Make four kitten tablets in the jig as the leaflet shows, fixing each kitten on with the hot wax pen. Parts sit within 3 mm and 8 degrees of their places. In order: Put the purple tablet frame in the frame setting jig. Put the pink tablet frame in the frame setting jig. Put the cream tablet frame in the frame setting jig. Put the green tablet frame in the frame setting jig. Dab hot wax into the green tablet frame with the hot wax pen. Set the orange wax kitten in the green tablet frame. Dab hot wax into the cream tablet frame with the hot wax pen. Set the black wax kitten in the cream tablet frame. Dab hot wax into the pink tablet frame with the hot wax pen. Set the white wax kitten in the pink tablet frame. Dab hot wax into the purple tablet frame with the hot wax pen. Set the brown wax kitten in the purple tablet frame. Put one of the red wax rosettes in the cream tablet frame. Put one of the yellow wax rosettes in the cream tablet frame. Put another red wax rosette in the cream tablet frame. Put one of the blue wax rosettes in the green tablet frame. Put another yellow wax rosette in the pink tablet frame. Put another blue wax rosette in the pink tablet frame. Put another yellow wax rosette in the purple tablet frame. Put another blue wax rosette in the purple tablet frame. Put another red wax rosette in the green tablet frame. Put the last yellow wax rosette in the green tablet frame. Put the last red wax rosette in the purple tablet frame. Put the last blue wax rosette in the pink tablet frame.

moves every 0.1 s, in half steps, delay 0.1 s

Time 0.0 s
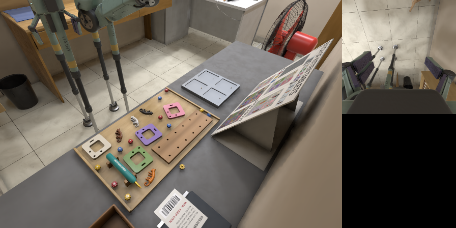C547 R405581418500600500428500431120e481550457

hold
B503498500
B512493500
B524485500
B536478500
B545472500
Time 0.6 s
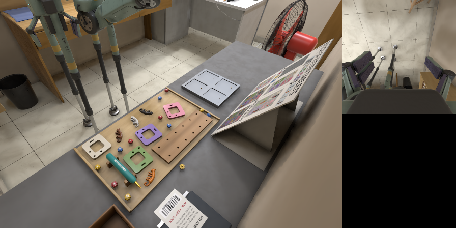C547 R407581411500600500428500431120e482550452

B550469499
B553467499
B552468500
B549470500
B542474500
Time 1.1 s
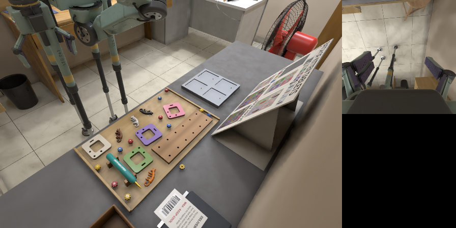C547 R413581379500600500428500431120e489550421

B533480499
B523486500
B510494500
hold
hold
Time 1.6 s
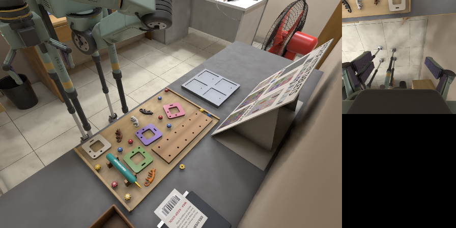C547 R417581364500600500428500431120e493550403

hold
hold
hold
R510504498500500500460
R526508494
R552516489500502500500
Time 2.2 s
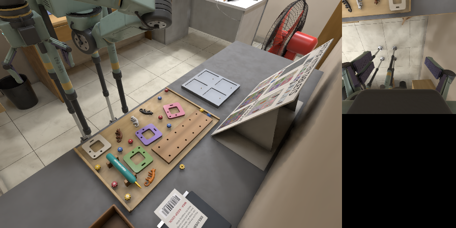C547 R417581365500600500428500431119e493551404

R572522484e536536534
R586528481500502500500e536522558
R594534480e534518568
R599538480499502498500e530510572
R596540479e527518560
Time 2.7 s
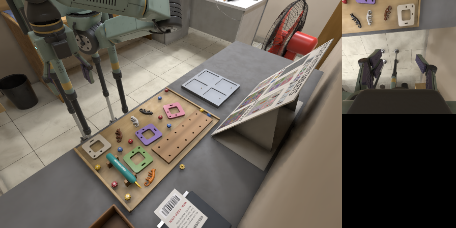C547 R437588360500600500427500432080e502558415

R594544480500502500500e519514555
R593548480500502500500e516512552
R593552480499502498500e515522541
R590554479499502498500e515530531
R585556479499502498500e508512531
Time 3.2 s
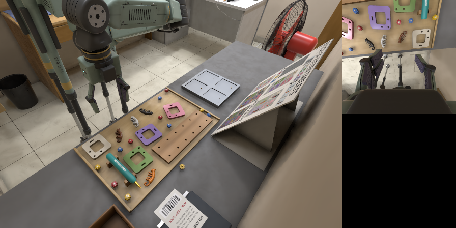C547 R462600355500600500425500433080e507563430

R584558480499502498500e507508528
R578554483e509522518
R570550484499502498500e510530511
R549536488e506520508
R530522493e504514503
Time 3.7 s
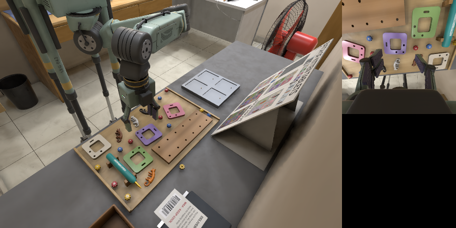C547 R483615350500600501424500435080e510569435

Re502506504
R504502498
hold
R499500498
hold
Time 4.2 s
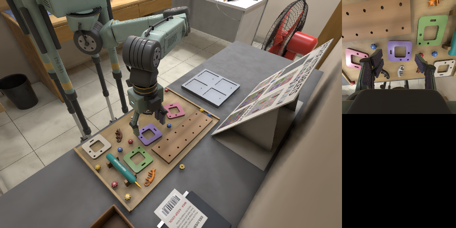C547 R488618349500600500424500435080e510570436

hold
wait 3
R500504500
R500508500
R498516501
R498520501
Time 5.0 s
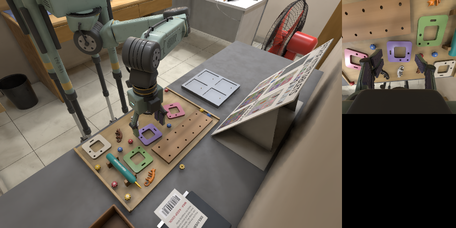C547 R487619349500600500424500435080e510571435

R500524500
R500522500
R500522500
R500518500
R500512500
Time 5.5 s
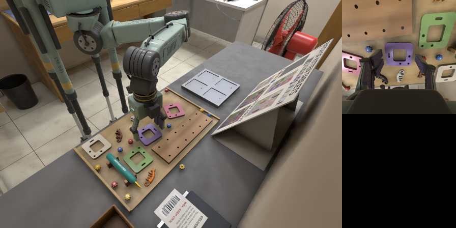C547 R487624349500600500424501435080e511574436

R500506500
hold
hold
R500500500498500501486
hold
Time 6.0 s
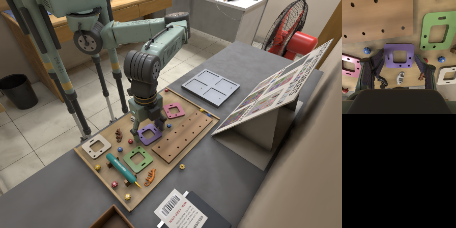C547 R487626349500600500424501435080e511575436

hold
hold
hold
hold
hold
R500500500500500500492
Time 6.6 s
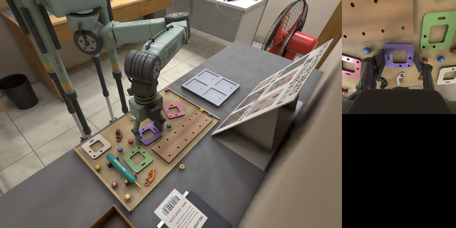C547 R487626349500600500424500435071e511575436

hold
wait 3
R500498500
R500492500
R500486500
R501482502500502500500
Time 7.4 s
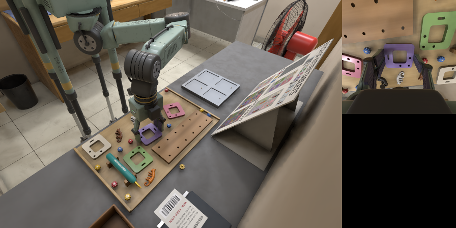C547 R487625349500600500424500435071e511575436

R506478508500506500500
R513476518502512499500e499484521
R528478540502524499500
R540480561501536502500
R553482579501546502500e500510584
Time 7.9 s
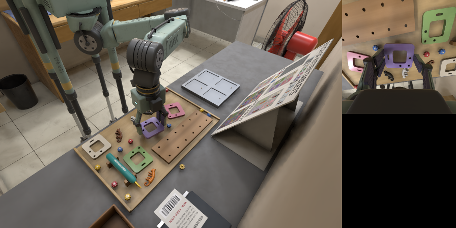C547 R490620353501600500418501443071e511572440

R561484586500552500500e489486594
R563486590500554500500e482480602
R563488592502554499500e476476593
R560494589502554499500e475492587
R560498589502556499500e476508580
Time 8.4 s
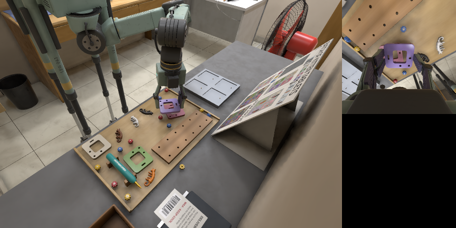C547 R506616376500600499401500486071e508571466

R563504590500556500500e470502581
R563510590500554500500e467502575
R561514591502554499500e470516567
R560516589502554499500e469514561
R556518580502550499500e468498553
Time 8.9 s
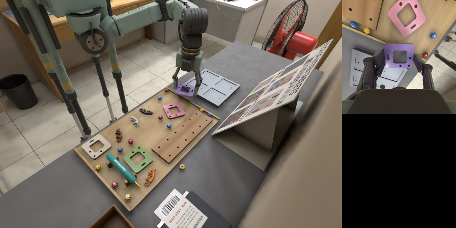C547 R522617400499600500407500536071e500573486

R550516572501544497500e473504542
R536512552501532497500e482510528
R522508532500520500500e489510519
R509504514
hold
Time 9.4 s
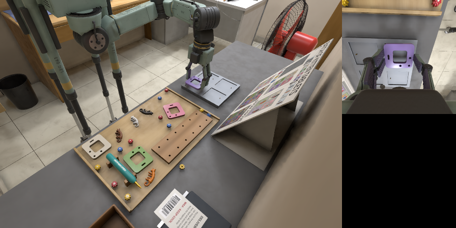C547 R533621416500600500425500566071e494575497

R500500500
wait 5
R500500500500502500500
hold
hold
R502500499
R502502499
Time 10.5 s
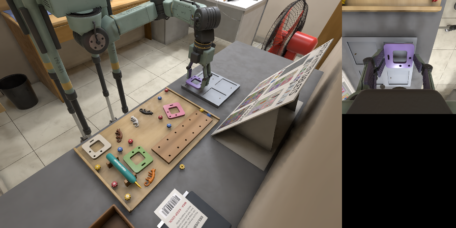C547 R534621417500600500426500567071e494575497

R502506499
R502510499
R502512499500502500500
R502510499
R500510500
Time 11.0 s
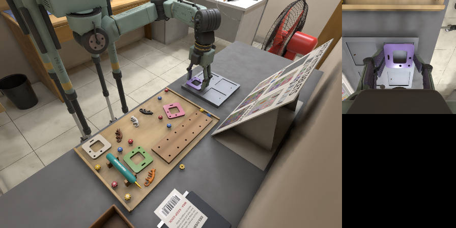C547 R534623417500600500426500567071e494577497

R500508500
R500506500
R500504500
hold
hold
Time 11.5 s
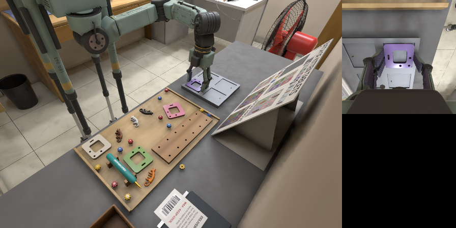C547 R534625417500600500426500568071e494578497

R500500500500500500510
R500500500500500500508
hold
hold
hold
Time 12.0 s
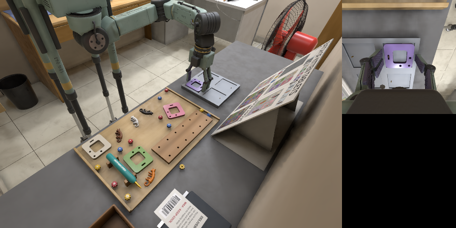C547 R534625417500600500426500568079e494578497

R500498500
R500496500
R500490500
R499486498
R496484491500494500500
R489484481500484500497
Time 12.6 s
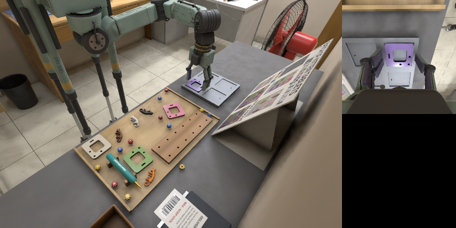C547 R534623416500600500426500567079e494577496

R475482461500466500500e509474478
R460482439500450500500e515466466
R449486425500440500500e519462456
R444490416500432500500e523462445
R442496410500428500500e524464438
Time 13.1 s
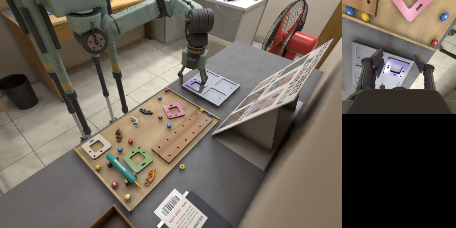C547 R525619402500600500405500532076e497570489

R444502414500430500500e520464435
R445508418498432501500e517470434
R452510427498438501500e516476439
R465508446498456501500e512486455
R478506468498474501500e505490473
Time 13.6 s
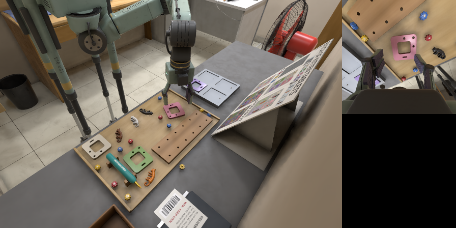C547 R511620381500600501404500473076e503561472

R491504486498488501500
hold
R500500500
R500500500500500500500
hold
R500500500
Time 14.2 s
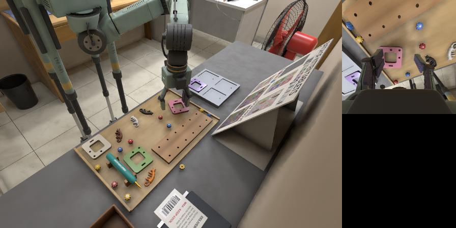C547 R509621378500600500406500465076e504560468

hold
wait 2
R501500502500490500504e505516502
R502498504500476500500e509528505
R505498506500456500500
R506500508500440500500
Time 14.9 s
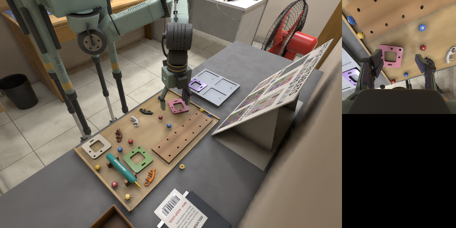C547 R509620378500600500411500454080e504563469

R507498510500430500500
R507498510500426500500e498504510
R510500511500424500500e500508509
R510502511500424500500e495494509
R508500512500424500500e492486511
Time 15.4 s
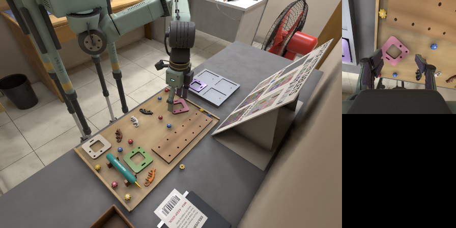C547 R511620381500600500458500409080e504562471

R505500511500426500500e500508509
R507502510500428500500e501512511
R509504509500434500500e495496509
R505502506500450500500
R502500504500468500500
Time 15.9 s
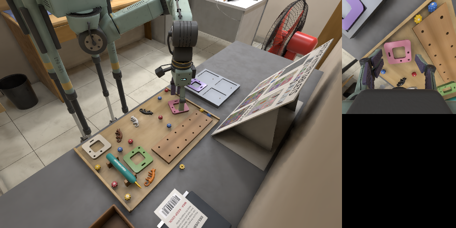C547 R513621384500600500522500402080e503562474

R501500502500484500500
hold
hold
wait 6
R500502500
hold
